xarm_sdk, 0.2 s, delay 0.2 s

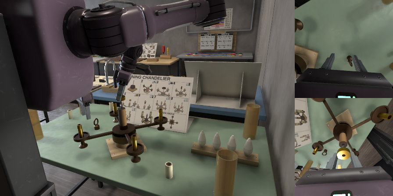R 349 -73 1037, -11 32 -94, -95 -31 0, 41. L 394 168 898, -1 0 -100, 53 85 0, 59. Base. Camera -360 -500 1308, 87 36 -33, 37 -93 -5
right.set_servo_cartesian([348.6, -73.4, 1036.8, 179.9, 20.0, -71.8])
right.set_gripper_position(314)
left.set_servo_cartesian([394.1, 168.0, 898.3, -179.9, -0.5, 148.2])
left.set_gripper_position(457)
base.move(0.0, 0.0, 0.0)

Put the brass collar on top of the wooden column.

right.set_servo_cartesian([348.9, -74.5, 1028.5, 179.9, 20.0, -71.8])
right.set_gripper_position(9)
left.set_servo_cartesian([394.1, 167.9, 898.3, -180.0, -0.5, 148.2])
base.move(0.0, 0.1, 0.0)
